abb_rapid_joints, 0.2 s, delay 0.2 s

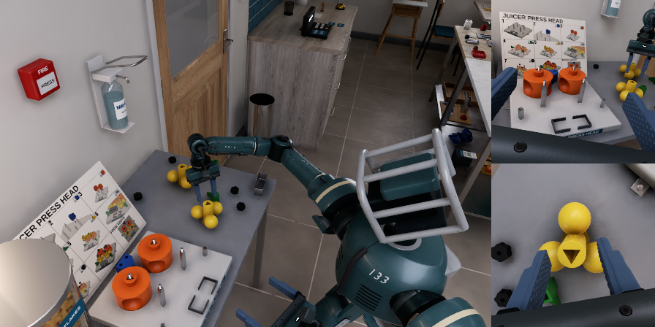R joints 78 85 -67 81 -80 105 -102, 374 -532 143, -7 22 -97, 98 19 -3, 49. L joints 76 54 -70 138 36 -27 -130, 400 -3 301, 48 -87 -7, -87 -48 -7, 110. Torso joints 319. Base. Camera 630 425 1078, -30 -72 -62, -93 36 4
T_ROB_R: MoveAbsJ [78.1,85.1,-67.3,81.4,-79.9,105.2,-101.9], vmax, fine, tool0;
T_ROB_R: g_MoveTo 48.8;
T_ROB_L: MoveAbsJ [76.4,53.7,-70.0,138.1,35.8,-27.2,-130.3], vmax, fine, tool0;
T_ROB_L: g_MoveTo 110.0;
Set_torso [318.5];
Set_base [0.0,0.0,0.0];

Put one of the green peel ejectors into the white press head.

T_ROB_R: MoveAbsJ [74.8,91.2,-68.3,74.8,-83.2,104.2,-124.6], vmax, fine, tool0;
